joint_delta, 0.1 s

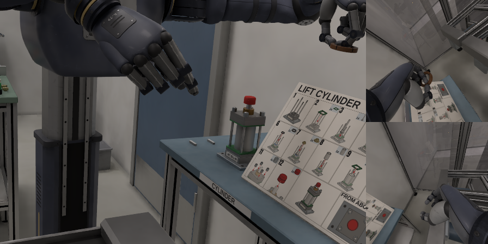R joints 77 55 -74 132 48 -59 109, 495 -65 328, 12 70 -71, 99 -17 0, 11, tips 15 28 124, 15 65 125, 6 43 74, -10 40 66, -21 39 60. L joints 91 73 -66 122 80 -83 41, 478 288 379, 0 0 -100, -99 14 0, 0, tips 18 -36 106, 19 -55 108, 6 -44 64, -10 -42 58, -22 -41 53. Torso joints 800. Base. Camera 951 -397 427, -78 57 -26, 57 82 9

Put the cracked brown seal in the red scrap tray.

R500499500498500500499501t500500500i500500500m500500500l499500500 L469555500469496536449501t500497498i501503498m500500501r500500500l501500500
